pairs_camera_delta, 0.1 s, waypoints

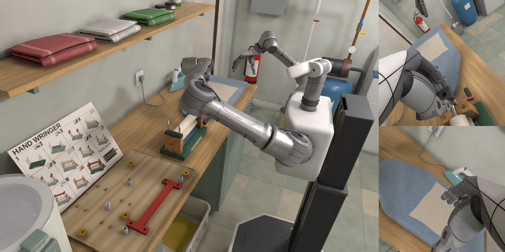R 335 -335 1719, -3 84 54, -93 -21 29, 104, tips 9 -10 133, 25 112 135, 7 113 135, -11 113 131. L 60 -150 1466, -2 84 54, -42 49 -77, 20, tips 15 -32 134, 25 -68 135, 6 -68 135, -11 -46 60. Base. Camera 1747, 3 -84 -54

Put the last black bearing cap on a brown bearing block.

R: position x=+0 y=+0 z=+1 rotation rx=+0.1 ry=+0.0 rz=+0.0 | L: position x=+0 y=+3 z=+2 rotation rx=+0.1 ry=-0.8 rz=-0.4 grip=-15 thumb thumb_x=+1 thumb_y=-26 thumb_z=-9 index index_x=-2 index_y=+14 index_z=-5 middle middle_x=-1 middle_y=+12 middle_z=-5 ring ring_x=+0 ring_y=+1 ring_z=+1 | base forward=+0 left=-1 turn_left=+0.0
